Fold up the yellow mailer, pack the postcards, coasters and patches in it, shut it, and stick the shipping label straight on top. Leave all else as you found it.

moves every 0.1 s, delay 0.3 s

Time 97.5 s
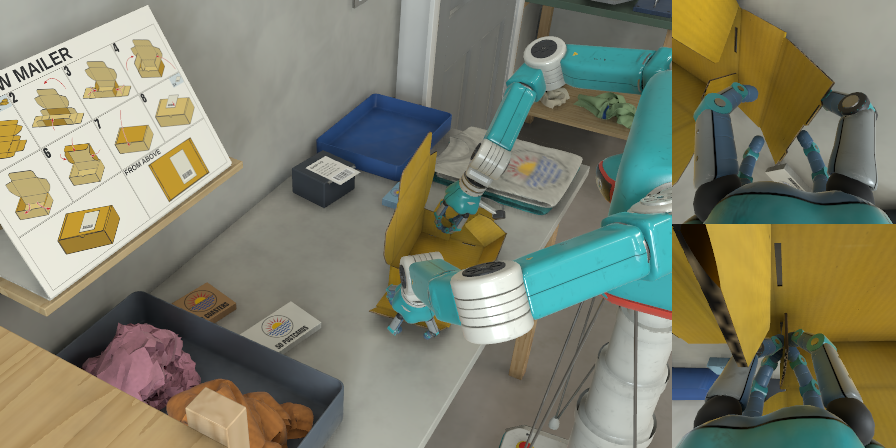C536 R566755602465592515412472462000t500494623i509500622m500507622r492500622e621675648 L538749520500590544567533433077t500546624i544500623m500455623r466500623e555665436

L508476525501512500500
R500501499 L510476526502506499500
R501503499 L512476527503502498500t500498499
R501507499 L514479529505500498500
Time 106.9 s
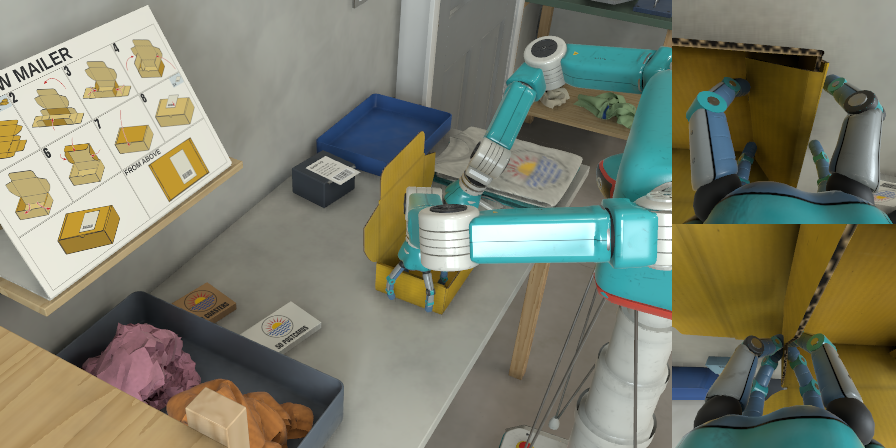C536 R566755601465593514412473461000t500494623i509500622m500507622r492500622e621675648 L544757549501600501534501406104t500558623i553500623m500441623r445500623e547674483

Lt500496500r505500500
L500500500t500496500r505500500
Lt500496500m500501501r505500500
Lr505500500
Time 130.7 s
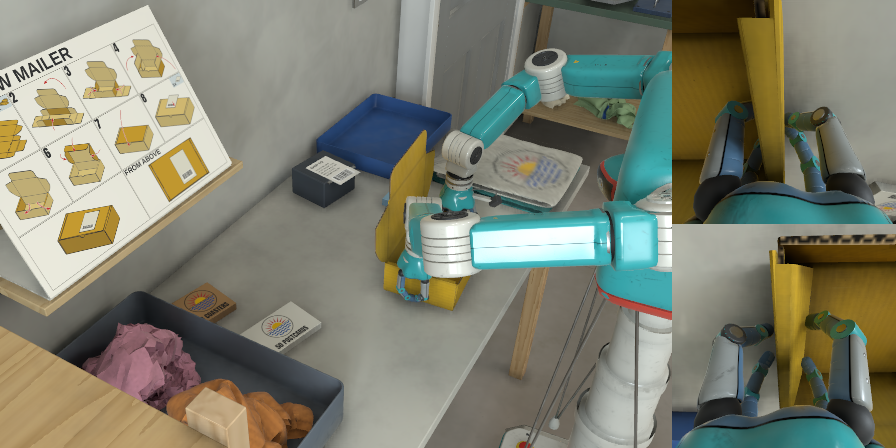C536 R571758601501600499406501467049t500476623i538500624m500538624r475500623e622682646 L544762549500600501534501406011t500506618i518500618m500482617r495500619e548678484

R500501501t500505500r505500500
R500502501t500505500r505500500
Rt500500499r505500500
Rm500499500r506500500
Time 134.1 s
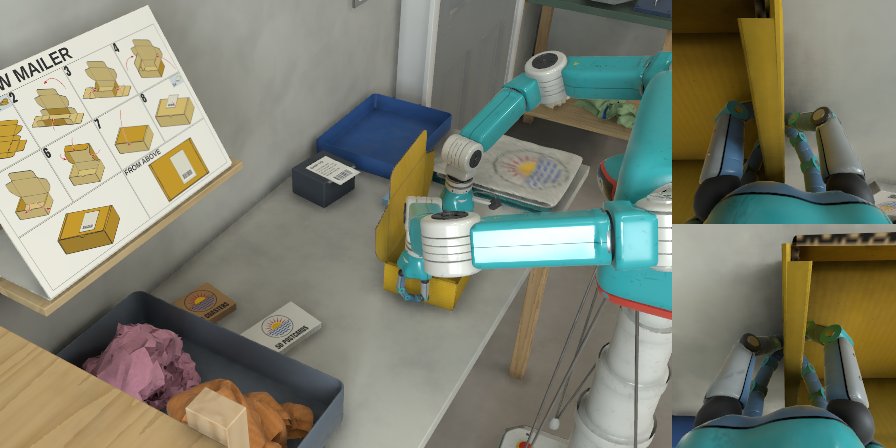C536 R572761602502600500406501467014t500494621i521500620m500521620r493500621e622683646 L544762548499600501534501406011t500506618i518500617m500482617r495500619e548678484

Rt500497500i504500501m500504501r497500500
Ri503500500m500503500 Li501500502
Rt500498500i501500500m500500501r498500500
Ri497500500m500497500 Li502500503m500498503
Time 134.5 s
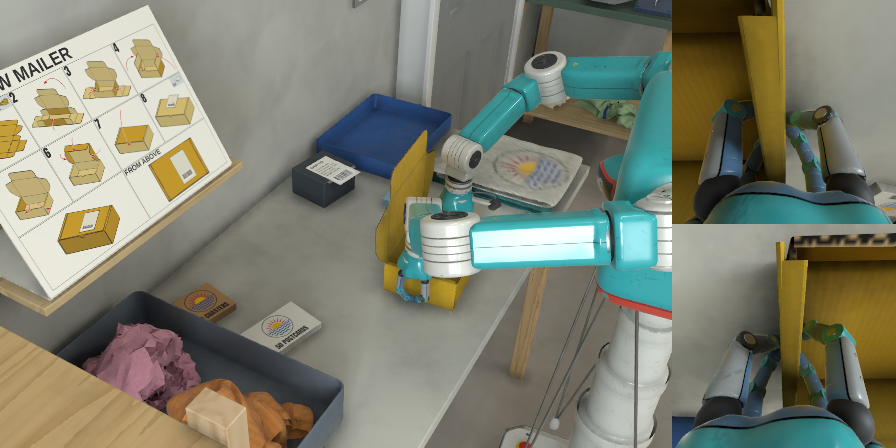C536 R572761602502600500406501467020t500491621i523500620m500524620r491500620e622683646 L544763549500600501534501406013t500508618i519500616m500482616r493500619e548678484

Ri495500500m500495500 Lm500497503
Ri493500500m500493499 Lr500500502
Ri493500499m500493499 L502509500i503500504m500496504
R499497499 L503508500r499500502
R498493499t500501500r501500500 L503506501i503500504m500496504
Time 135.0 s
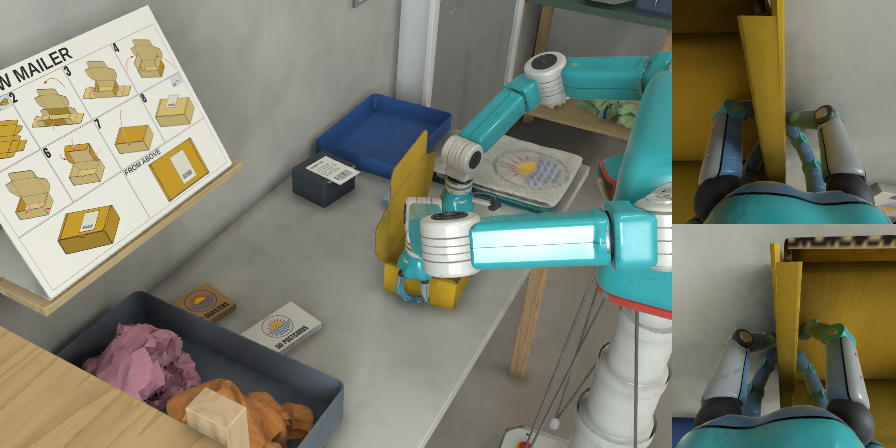C536 R572761602501600500406501467022t500488621i523500621m500523621r488500621e622683646 L544763549500600501534501406014t500509618i519500616m500482616r493500619e548678484

R498487499m500497500 L503504501t500499499i504500504m500496504
R499480499m500497499 L503501502i504500504m500495504
R499472499t500502499m500497499r502500499 L503499502t500498499
R499466500t500503499i498500499m500496498 L503494503i505500504r502500500
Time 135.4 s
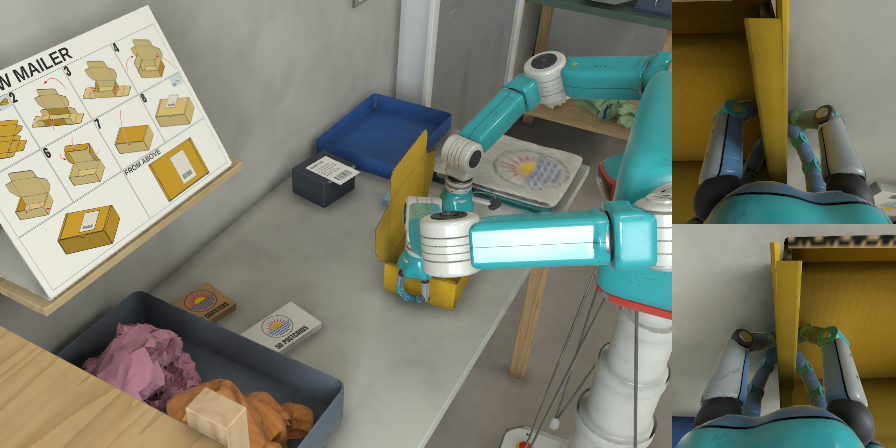C536 R571760602502600499406501467017t500487621i517500620m500518620r487500621e622683646 L544763549500600501534501406015t500509619i518500617m500481617r492500620e548678484

R500465500i497500499r502500499 L503485502t500497498m500494503r503500499
R501471500 L502475501i504500502r503500498
R501485500t500502499m500495498r502500499 L500469500t500497498i502500500m500503498r503500498
Rr503500499 L500466500i501500499m500507497
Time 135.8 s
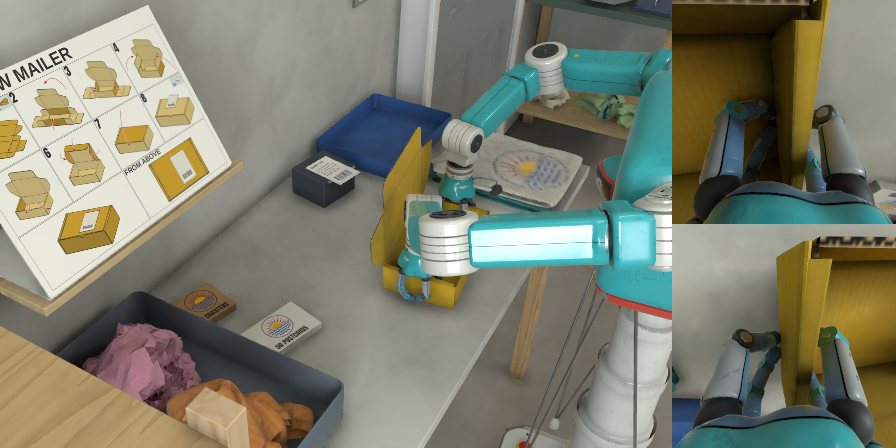C536 R571749601501600499406501467016t500488621i517500620m500517621r488500621e622677648 L544761549500600501534501406017t500510619i520500619m500480619r490500622e548677484

L501465501i500500499m500509497r503500498e498478499
R500500498t500503498m500495498 L501470501500500500500i498500498m500508498r504500497
Ri498500499 L502484501i496500498m500507498
Rt500504498m500496498 Li494500498m500508497
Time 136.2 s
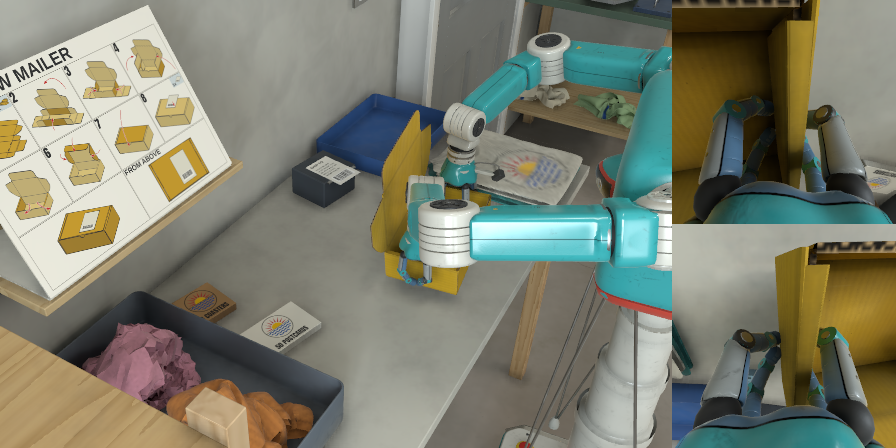C536 R571742602502600499406501467015t500488622i516500620m500516620r488500621e622673650 L545749549500600500534500406016t500509618i523500621m500479619r491500621e547670482

Rr504500499 L501498502500500500500i493500499r505500497
Rt500505498 Lt500497498i494500498m500508496r506500496
Rt500501500i503500502m500501501r501500500 Lt500505504i505500504m500498503r501500500
Rt500509495i490500496m500489495r514500492 Lt500497500i493500499m500509498r513500493
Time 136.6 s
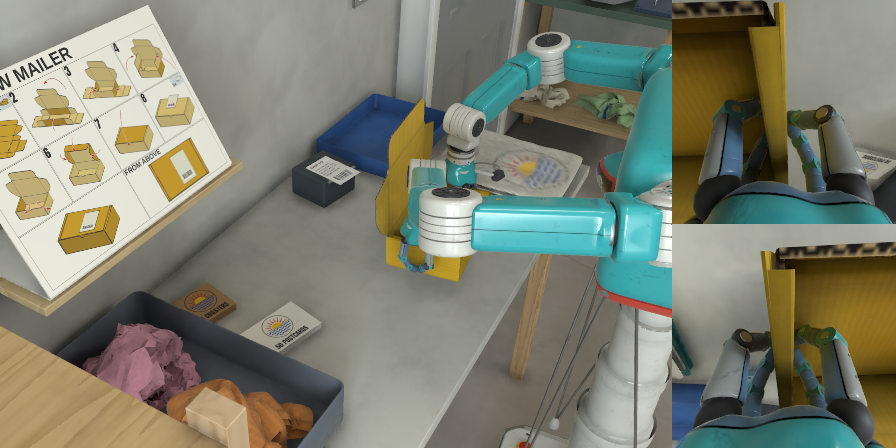C536 R571742602502600500406501467015t500487621i515500620m500515620r488500621e622672649 L545742549500600500534500406013t500509618i520500619m500483619r491500621e546665481

Rt500518489i477500487m500477486r525500482 Lt500488493i480500490m500521489r524500483
Rt500522484i472500480m500471479r530500475 Lt500482486i472500481m500527481r530500475
Rt500520486i475500482m500472480 Lt500484487i476500484m500526482
Lt500485488
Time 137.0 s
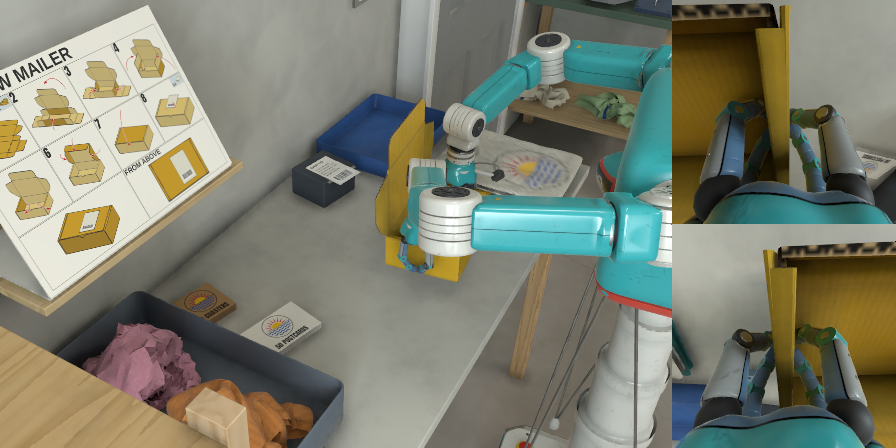C536 R571742602502600500406501467014t500487622i515500620m500515620r488500621e622672649 L544742549500600500534500406015t500511620i519500621m500483620r490500621e546665481

Lt500485489
hold
R500500498 L502499501
R500502498 L502502501
R501505498 L502505501
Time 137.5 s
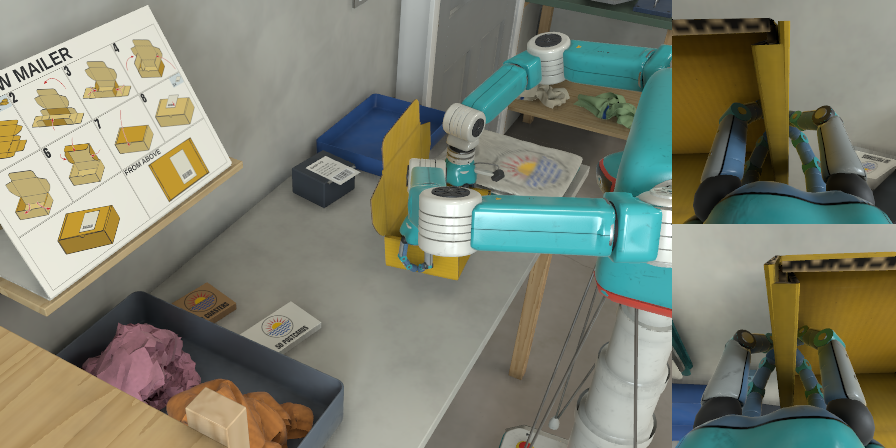C536 R571742602502600499406501467011t500489621i513500620m500514620r489500621e622673649 L544742549500600500534500406010t500508619i516500620m500484620r491500621e546665481

R501507498 L502507501
R500508498 L502507501
R500507498 L502507501i477500485m499526481
R500507498 L502506501
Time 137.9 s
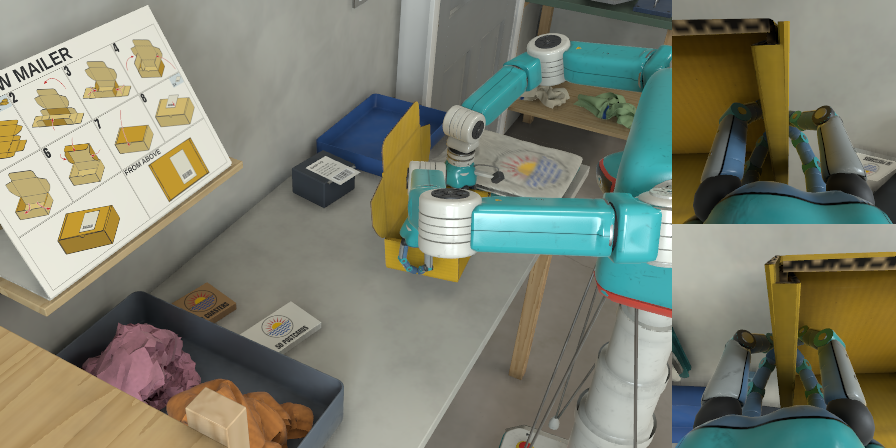C536 R571744602502600499406501467011t500489621i513500620m500514620r489500621e622673649 L545744549500600500534500406010t500508619i516500620m500484620r491500621e547666481

R500505498 L502503502
hold
L502499501
Rm499472479 L502499501
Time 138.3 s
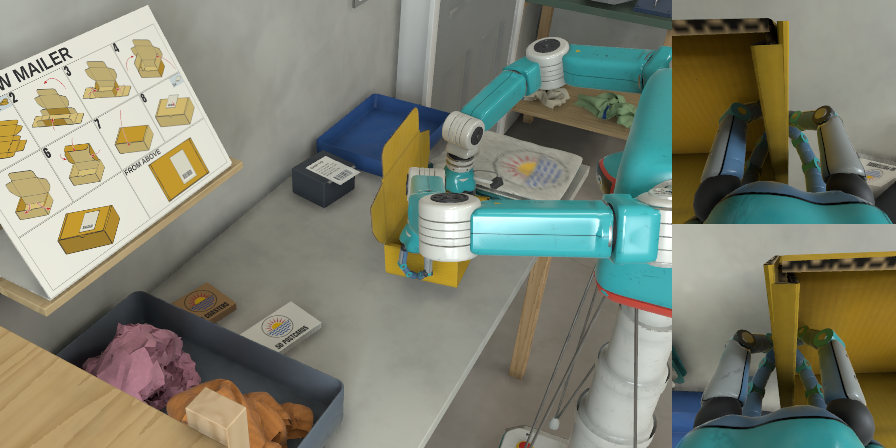C536 R571747602502600499406501467011t500489621i513500620m500514620r489500621e622675649 L545747549500600500534500406010t500508619i516500620m500484620r491500621e547668482

R501498497t500516489i478501486m499475483r526501480 L502498501t500487491i480501489m499523484r526501480
R500489498t500507496i490500495m500489494r512500493 L502489501t500494497i491500496m500511495r512500493
R501478498t500499500i501500500m500501500r499500500 L502478501t500501500i501500500m500499500r499500500
R516475499t500498500i502500500m500502500r498500500 L510474488t500502500i502500500m500498500r498500500
R533477500t500498500i503500500m500503500r497500500 L521476472t500503499i503500500m500497500r497500500
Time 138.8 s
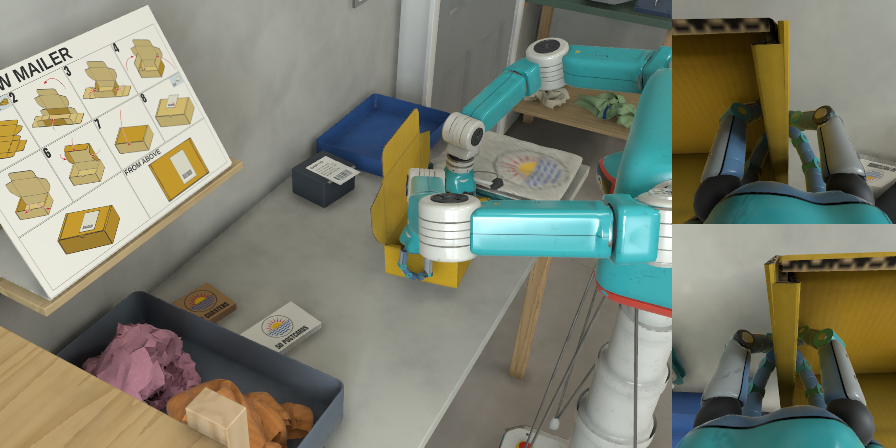C536 R571747602502600499406501467012t500489621i513500620m500514620r489500621e622676649 L545747549500600500534500406011t500509619i516500620m500484620r491500621e547668482

R529484503t500496500i503500500m500503500r496500500 L517485472t500504500i503500500m500497500r496500500
R514494507t500487501i509500500m500509500r486500501 L504495482t500514502i508500500m500491500r483500501
R505501510t500484502i513500501m500511500r484500502 Lt500516503i509500500m500489500r482500501
Ri513500500m500509499r486500501 Lt500514503i508500500m500489500r485500502
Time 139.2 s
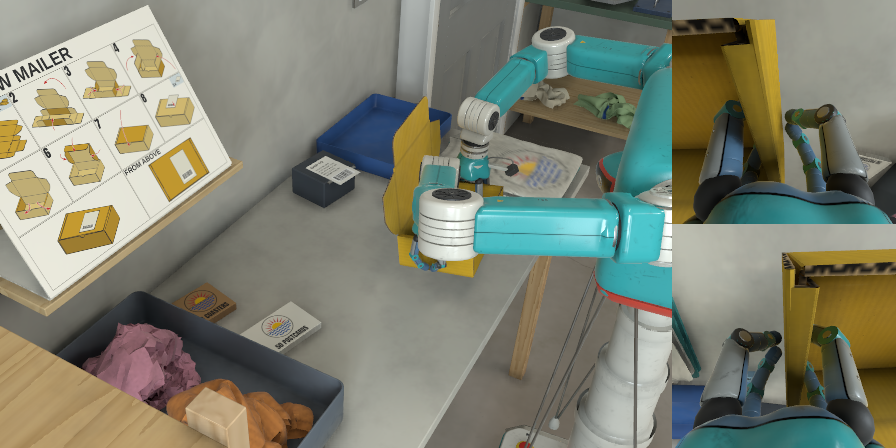C536 R577738600500600498406500466020t500487621i519500621m500520622r487500621e625671653 L550738545500600502533501406019t500511619i523500621m500479621r489500621e546662476

Rt500493501i511500500m500504499r491500501 Lt500509502m500491501r491500501
Rt500497500i509500500 Lm500497501
Rt500498500m500496499 Li495500500m500503501
Ri503500501m500494499 L499500498i494500500m500506500
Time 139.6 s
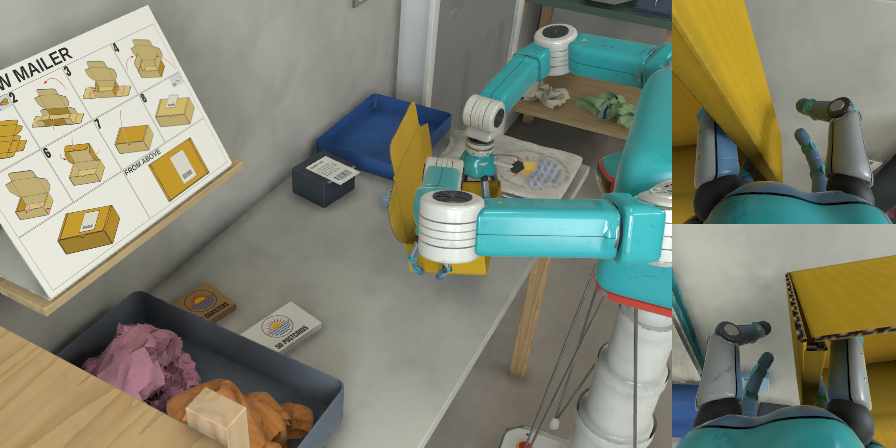C536 R580737601501600498406501466053t500472623i532500622m500539623r473500623e627670655 L551736542500600501534501406047t500526622i541500623m500466622r473500622e546661473

R500508502502503503500i501500501m500492499 L495506500500503503500i493500500
R500517501503506507500i500500501m500491499 L490513502501506506500i491500499
R501522501503507508500i498500501m500489499 L487518504502507508500i491500499e500505504
R501524502503508508500i497500501m500489499e504512501 L486519504502507509500i490500499
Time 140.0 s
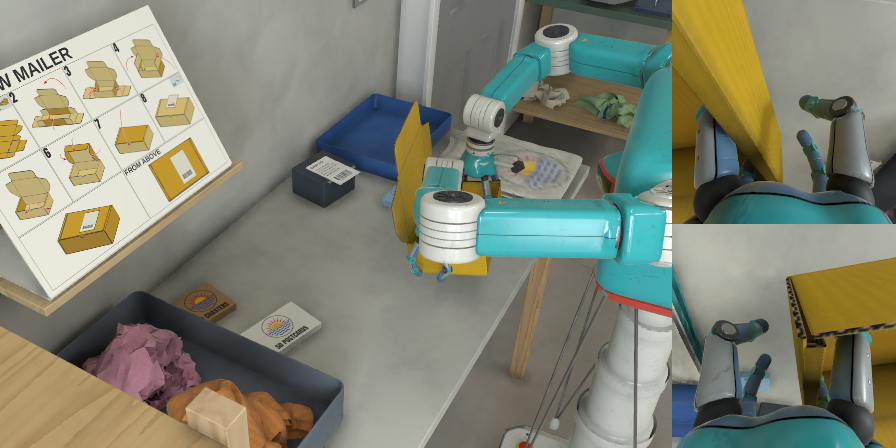C536 R580737602501600499406500466060t500469623i540500623m500542623r469500623e627670655 L551737542499600501534501406051t500531623i543500623m500466623r469500623e546661473

R499524503503507508500i496500500m500489499e503513499 L487519504502506508500i490500499
R498524504503506507500i496500500m500489499e503514499 L487520503502505507500i490500499
R498524504502505505500m500489498 L488521502501504506500i490500499
R499523504502505505500m500489498 L488518502501504505500
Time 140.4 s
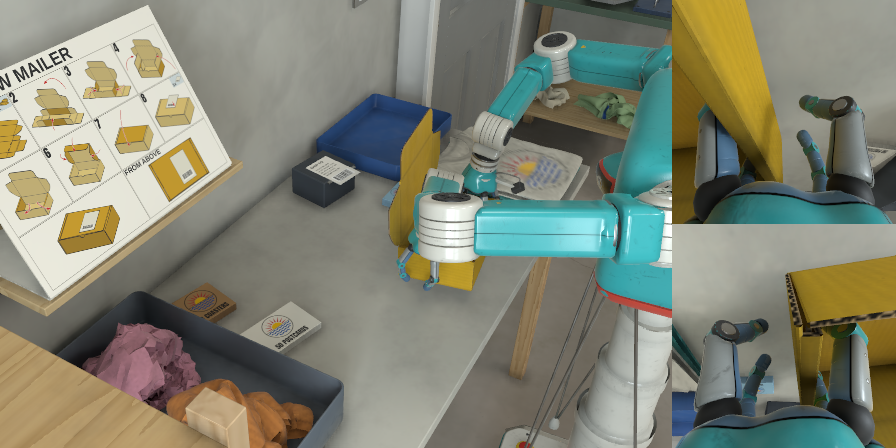C536 R580747601489599503404490475057t500469623i539500624m500539623r469500623e628675655 L545744545488599504525507403050t500531623i540500623m500467623r469500623e546664475

R500517504m500489498 L493514500500503504500i490500498
R501512504 L497510497i490500498
R502509504501502500500m500489498 L498508496m500501500
R502508504 L498508496i490500498
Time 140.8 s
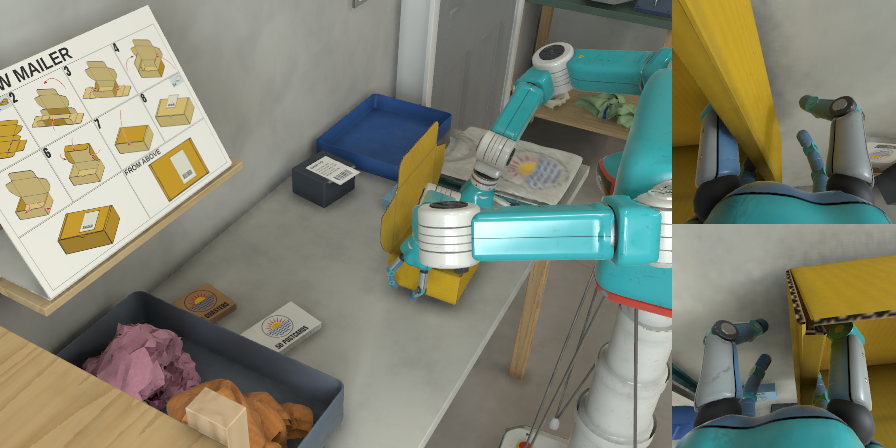C536 R578757601481598505404483480054t500469623i536500624m500536623r469500623e629681654 L540753547481598508519512402050t500531623i538500623m500467623r469500623e546669478

R502506504 L498506496i489500498
hold
hold
R502500505
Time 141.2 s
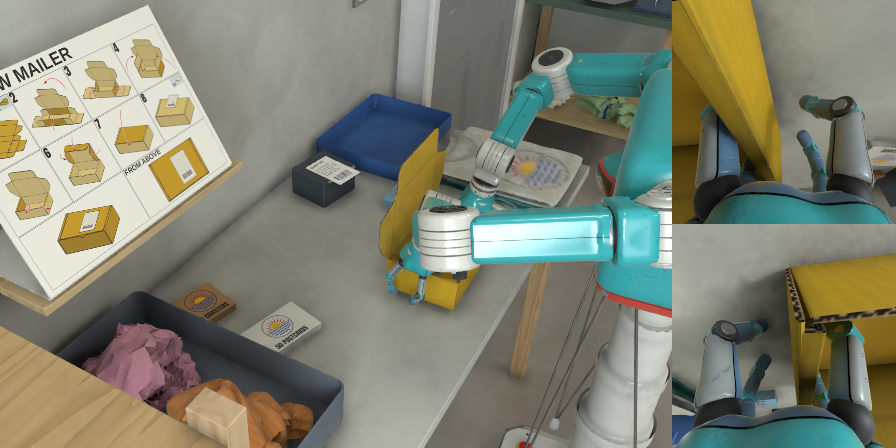C536 R578760601481598506404482480053t500469623i535500624m500535623r469500623e629684653 L540756547480598508518512402050t500531623i537500623m500467623r469500623e547672479

Ri499500499
R500500502 L500499499m500502500
R498499498m500491497 L502499502i489500498
R497498495 L503498505m500501500
R497498493 L504497507i494500498
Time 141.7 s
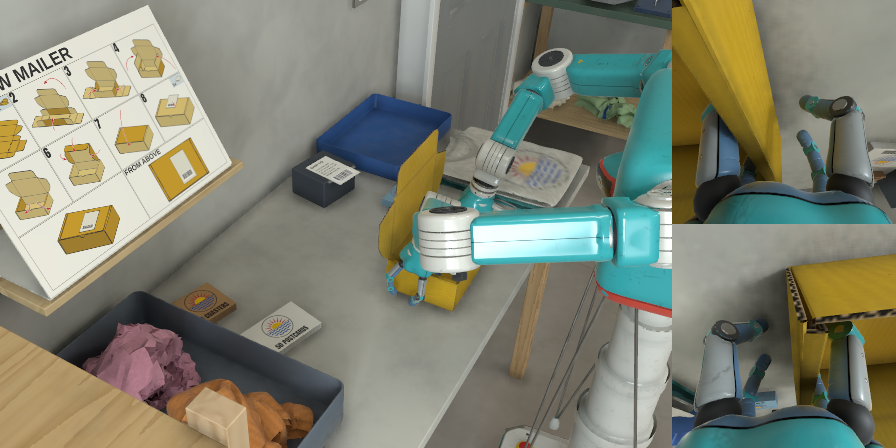C536 R578761601481598505404482480052t500469623i535500623m500534623r469500623e629684653 L540757547480598508518512402050t500531623i537500623m500468623r469500623e547672479

R498499494m500498499 L504498505i498500499m500499500
Ri498500501m500505502 Li504500501
Rm500505502 Li505500502
Li504500502
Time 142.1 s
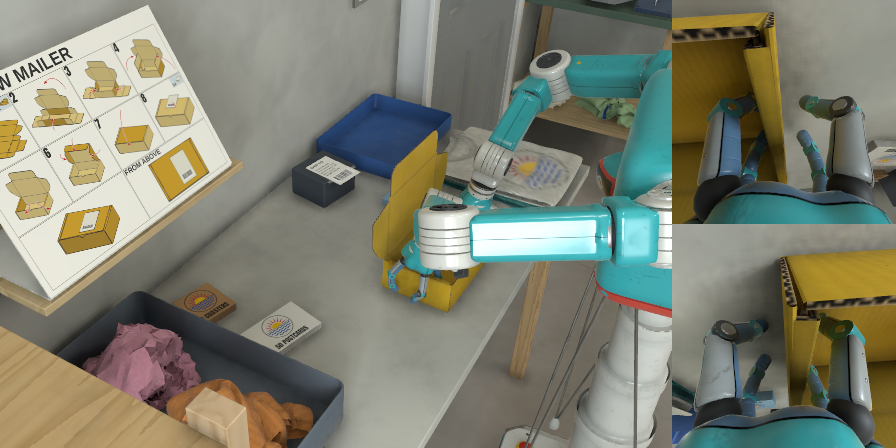C536 R577760599481598506403483481045t500469623i534500623m500527621r469500623e627684651 L541756550480598507518511402048t500531623i528500621m500469623r469500623e547672482

Rm500502501
hold
R501498499 L501498500
R502497499 L502497499
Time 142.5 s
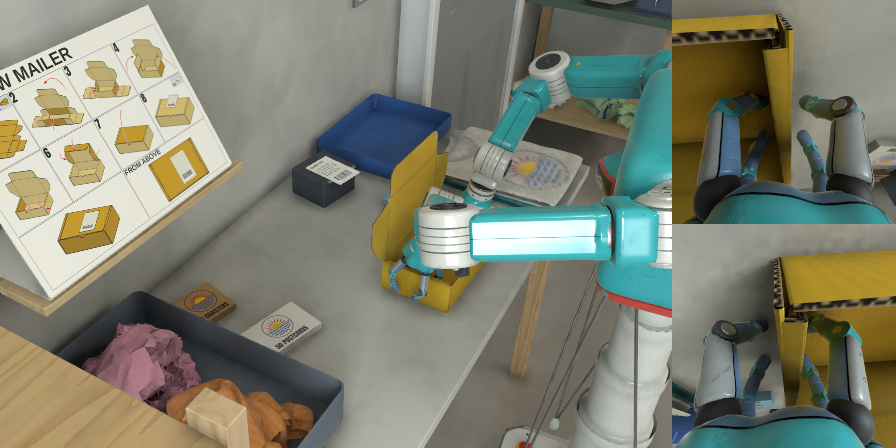C536 R576761599481598507403483481049t500469623i532500624m500531623r469500623e627685650 L542756550479598507518511402049t500531623i532500623m500468623r469500623e547673482

hold
hold
R501497500i498500500m500499500r501500500 L501497499500500499500i499500500m500501500
R500488501500497496500t500502499i495500498m500496499r503500499 L503489498500496495500t500496500i495500500m500505500r504500500
R498477501499493492500t500511497i483500494m500484495r516500495 L504480497499493492500
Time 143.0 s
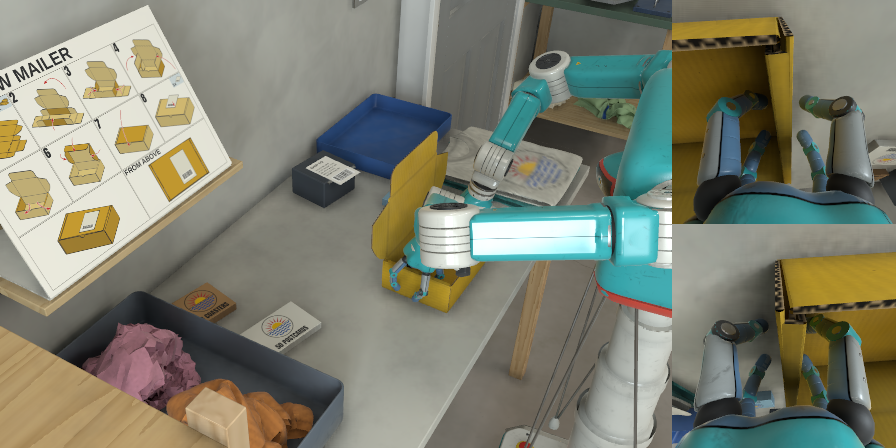C536 R577760598481598507403483481050t500469623i532500624m500532623r469500623e627685650 L542756550479598507518511402049t500531623i532500623m500468623r469500623e547672482

R497472501498492491500t500501500i497500500m500498500r502500500 L505475496498493491500t500501500i499500500m500501500r501500500
R497471502498494491500t500510497i485500495m500486495r515500495 L506474496497494491500t500494498i490500497m500510497r510500497
R497469502497496491500t500498502i505500503m500504503r496500503e495481500 L506473496497496491500t500499500i499500500m500501500r502500500
R497470501496499492500t500505499i493500498m500493498r507500498e496482500 L506475496497499492500t500494499i491500497m500509497r508500498
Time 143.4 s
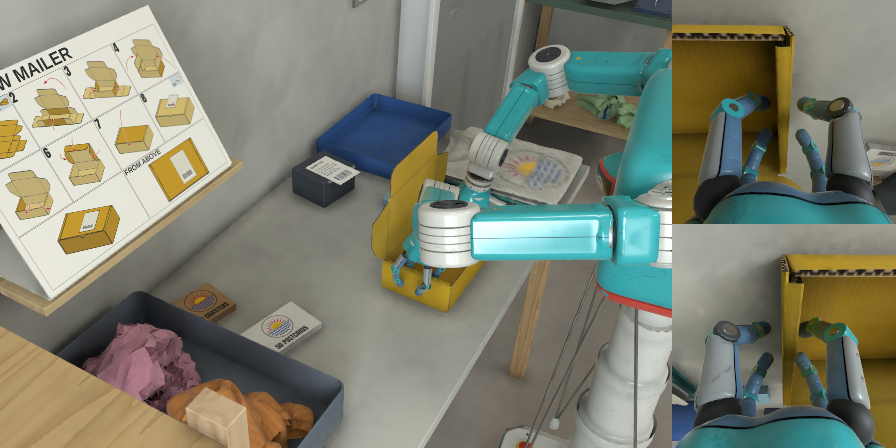C536 R576754599488599505404490475036t500474621i523500621m500523621r476500621e626681650 L543751549488599505525508404042t500528623i528500623m500472623r471500623e547670480

R499481500497500495500t500496502i508500503m500507503r493500503 L504483498498500496500t500501501i503500501m500497501r497500501
L502493499499500499500r497500501
R501498500
Lr498500501
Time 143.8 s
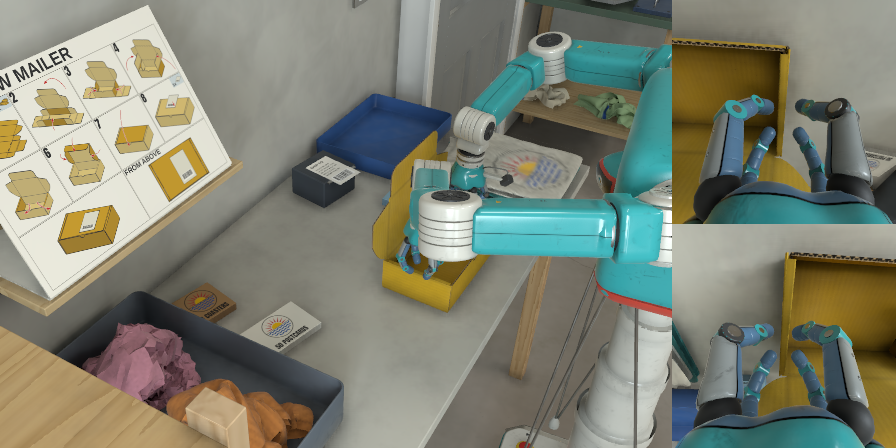C536 R575742599501600500404501471030t500477622i520500621m500520621r480500621e623673650 L546740547500600501530501405033t500525622i522500622m500478621r477500622e546665478

Rt500504500i496500500m500496500r504500500 Lt500497501i497500501m500503501r503500501
L500499500t500496500i496500500r504500500
Rt500505500i495500500m500495500r505500500 L500500501t500496500i495500500m500505500r505500500
R501499500500501500500t500504500i495500500m500495500r505500500 L500500501500501500500t500495500i494500500m500506500r506500500
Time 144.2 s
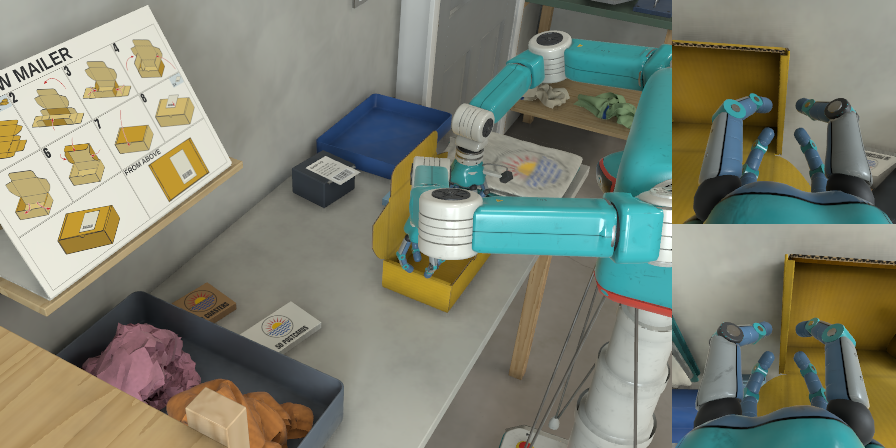C536 R575741599502600499404501471039t500474623i526500623m500526623r474500623e623672650 L546740547500600501530501405039t500526623i526500623m500474623r473500623e546664478

Rt500504500i495500500m500495500r505500500 L499499500t500495500i495500500m500506500r505500500
R501499499500501500500t500504500i495500500m500495500r505500500 L499498500500501500500t500495500i495500500m500505500r505500500
Rt500504500i495500500m500495500r505500500 Lt500495500i494500500m500506500r506500500
R501499499500501500500t500504500i495500500m500495500r505500500 L500499500500501500500t500495500i495500500m500506500r505500500
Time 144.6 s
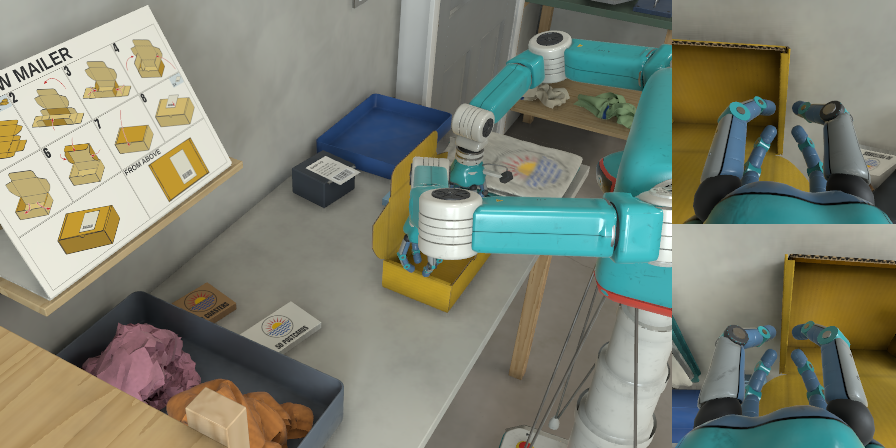C536 R575741600502600499404501471027t500479623i520500623m500520623r480500623e623672650 L546740548500600500529500404028t500521623i521500623m500479623r479500623e546664479

Rt500504500i495500500m500495500r505500500 L500499501t500495500i494500500m500506500r506500500
R501499500500501501500t500504500i495500500m500495500r505500500 L500499501500501500500t500495500i494500500m500506500r506500500
Rt500504500i495500500m500495500r506500500 Lt500495500i494500499m500505499r506500499
R501499499500501500500t500504500i495500500m500495500 L499499500t500497499i495500498m500505498r505500498
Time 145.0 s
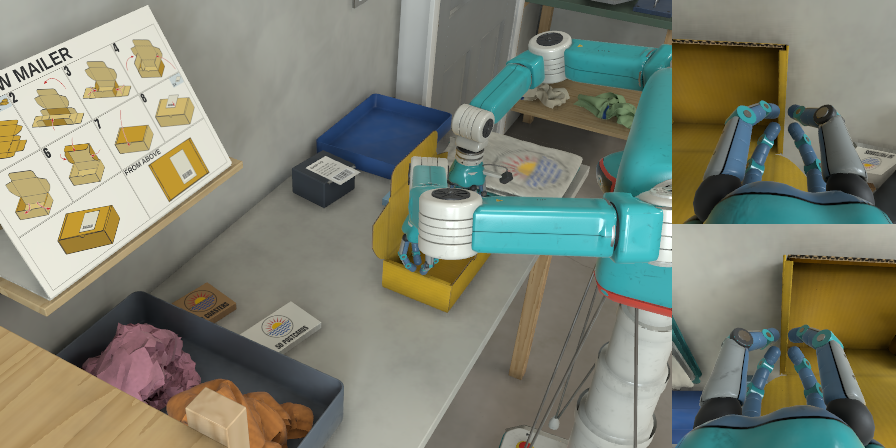C536 R575741599502600499404501473017t500484623i515500623m500515623r485500623e623672650 L545740548500600500528500404015t500514623i515500624m500486624r485500623e546664479

R501499499i498500499m500498499r501500499 L499499500500501500500t500491495i485500492m500515492r515500492
R501499499500501500500t500505497i491500495m500491495r509500495 Lt500497499i496500498m500505498r504500498
Rt500502500i499500500m500499500r501500500 L500499500t500498499i496500498m500504498r504500498
R502499500500501500500t500503498i494500497m500493497r506500497 L500499501500501500500i498500499r502500499
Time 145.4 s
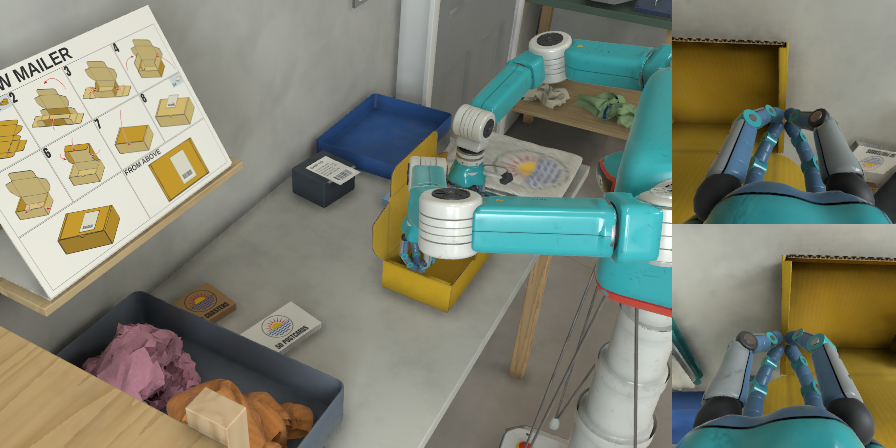C536 R575741599501600499403501474007t500489623i510500624m500510624r491500624e623672651 L545740548500600500527500404004t500509623i509500622m500491623r491500622e546665479

Rt500502499i496500498m500495498r504500498 L500499501t500498499i497500499
Rt500504498i492500496m500492496r508500496 L500499500500501501500
R501499499500501500500t500502499i496500498m500495497r504500498 L499499500
Rm500496498 L499498500500501500500
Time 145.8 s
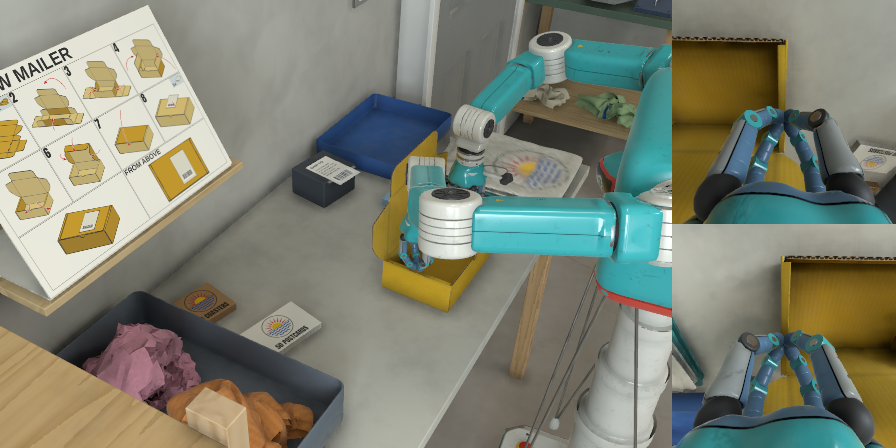C536 R575742599501600499403501475003t500491622i507500622m500508623r493500622e624673651 L544740549501600500526500403002t500508622i508500622m500493622r492500622e546665480

hold
hold
L500499500
hold
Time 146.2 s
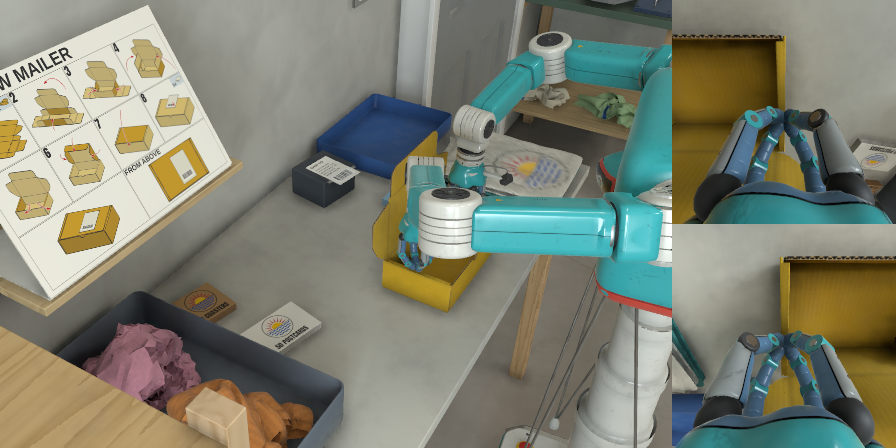C536 R575742599501600499403501476003t500491622i507500622m500508623r493500622e624673651 L544740549500600500525500403002t500508622i508500622m500493622r492500622e546665480

L501499500
R501501499 L501501500
R501503499 L501503500
R501506500500501500500 L501506499
R501507500 L501507499
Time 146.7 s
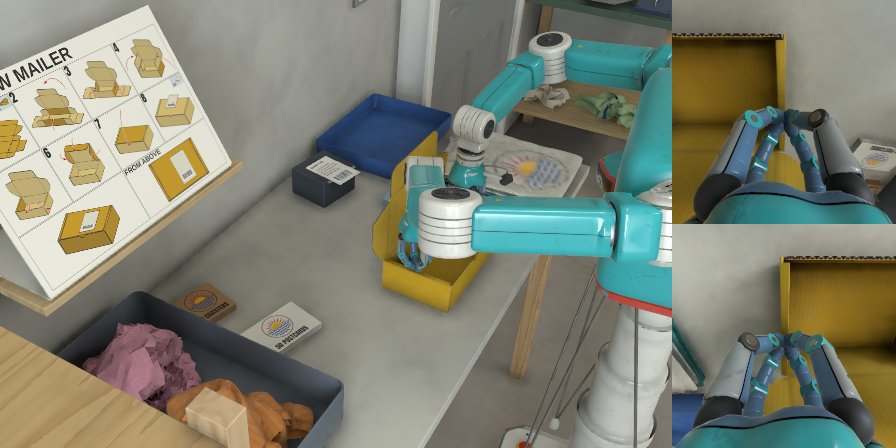C536 R575742599501600499403501476003t500491622i507500622m500508623r493500622e624673651 L543740549500600500525500403002t500508622i508500622m500493622r492500622e546665480

R501508500 L501508500
R501509500 L501507500
R502509500 L500508499i497500499m500503499
L500507499
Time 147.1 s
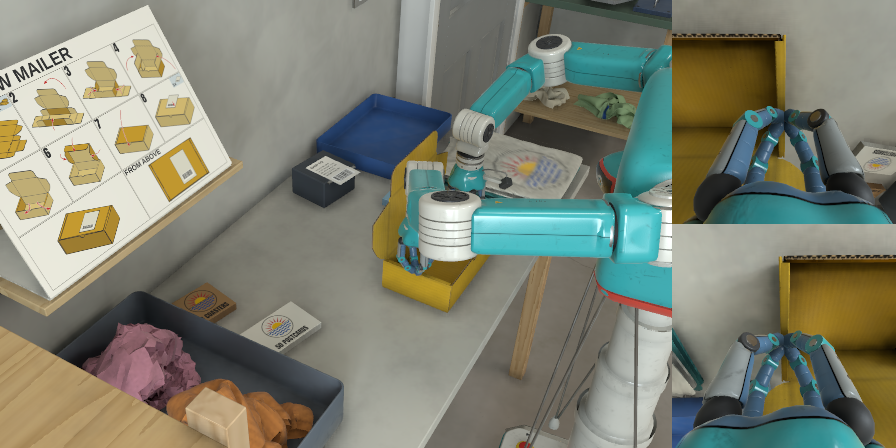C536 R575744599501600499403501477002t500491622i507500622m500507622r493500622e624674650 L543743549500600500525500403002t500508622i507500622m500493622r492500622e547667481

Ri497500499
hold
R502507501m500497499r503500499 L500505499i498500499m500502499
R502497501t500496500i504500500m500504500r496500500 L500495498t500504501i505500501m500496501r497500501
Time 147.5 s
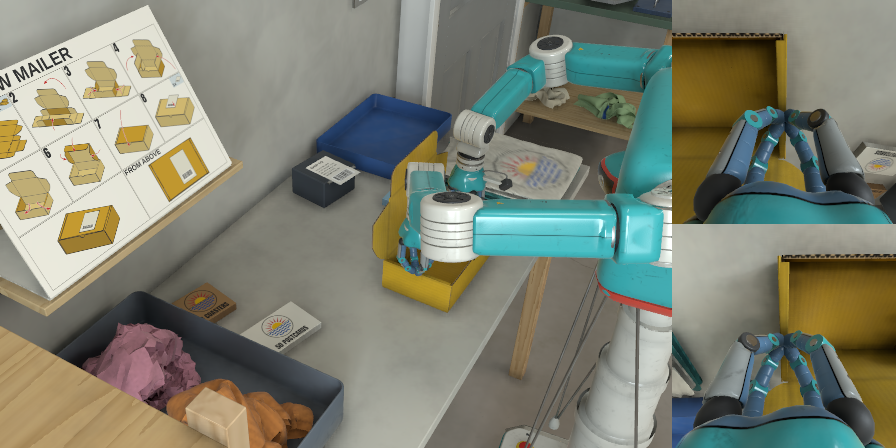C536 R575744599500600499403500477002t500491622i507500622m500507622r493500622e624675650 L544743549500600501525501403002t500508622i507500621m500493621r492500622e547667481

R505486500t500485502i516500502m500516502r484500502 L501484496t500515501i517500502m500483502r485500501e499488496
R518478498t500478501i524500501m500523501r476500501 L509477484t500517500i523500501m500477501r478500501e497481482
R533477496i521500501m500521501r479500501e512487515 L517478471t500519500i520500501m500480501r480500501
R526486497m500513500r487500500 L514486477
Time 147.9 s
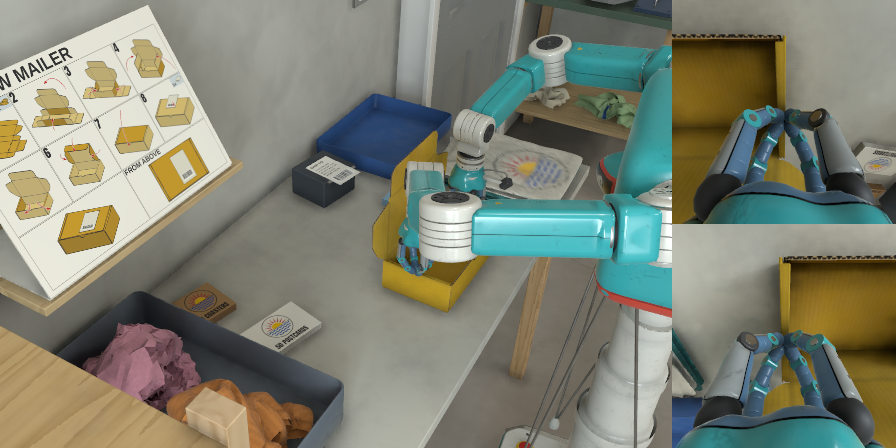C536 R576744599501600499403501477007t500489622i509500622m500509622r491500622e624674650 L543742549500600500525500403006t500510623i509500622m500491622r491500622e547667480

R508493499t500496500 L504493493m500494500
hold
hold
Li501500500m500499500r499500500
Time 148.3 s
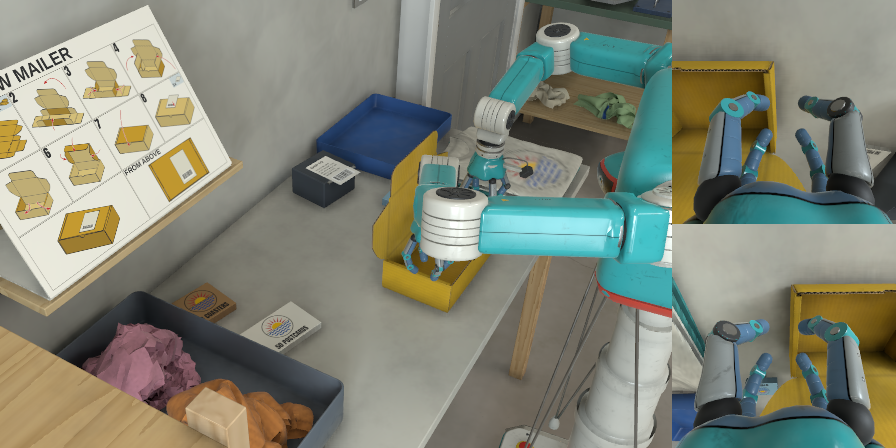C536 R585736598501600499403501477048t500469623i530500623m500530623r470500623e627669655 L549735540500600501525501403047t500531623i530500623m500470623r470500624e546659472

Lt500512502i512500502m500488502r488500502
Lt500538500i538500500m500462500r462500500
R500499500 Lt500557489i557500488m500442488r442500488
Lt500556477i559500475m500440475r440500475
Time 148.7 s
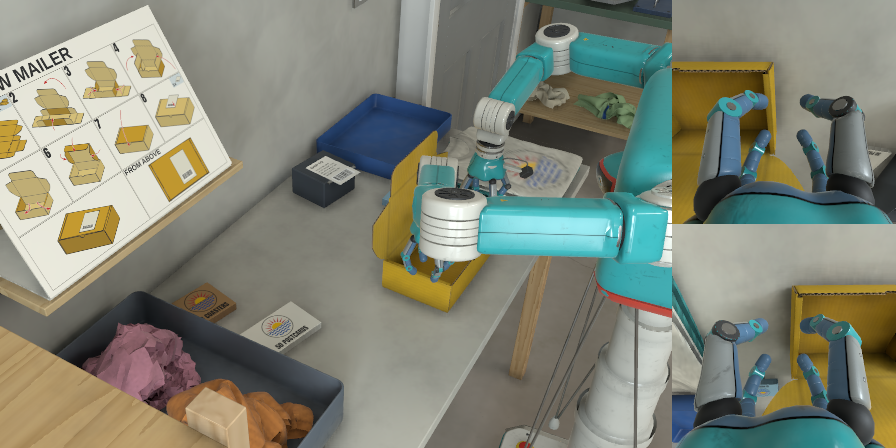C536 R585737598501600499403501477050t500468623i532500623m500532623r468500623e628670655 L548735540500600500525500403051t500532623i532500624m500468623r468500624e546660472

Lt500538475m500461476r460500475
Li521500482m500480482r479500482
hold
hold
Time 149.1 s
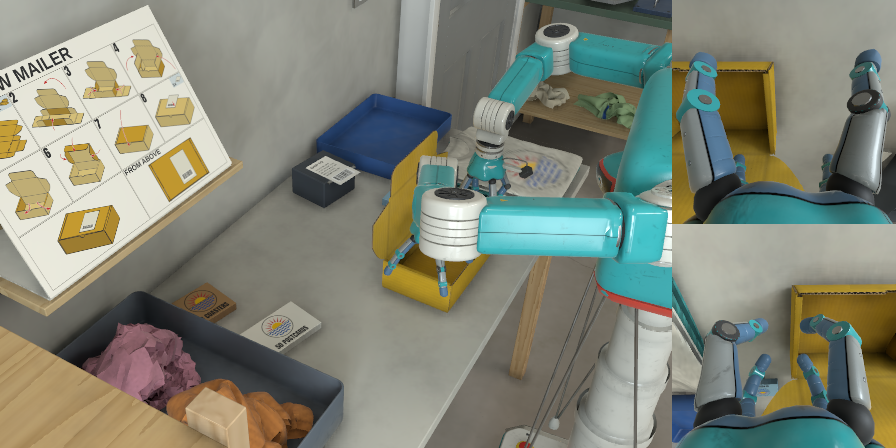C536 R585737599501600499403501477050t500468623i532500623m500532623r468500623e627670655 L548735541500600500525500403126t500594611i592500612m500407611r408500612e546660472

R506496521 L491495483500502500500t500498502i496500504m500500499r504500504
R511494542 L481492467500503501500t500488509i487500510m500509507r512500510
R512493548 L478493463500503501500t500489509i489500509
R513493548 L477497463500503501500t500494503i491500506m500509506r509500506
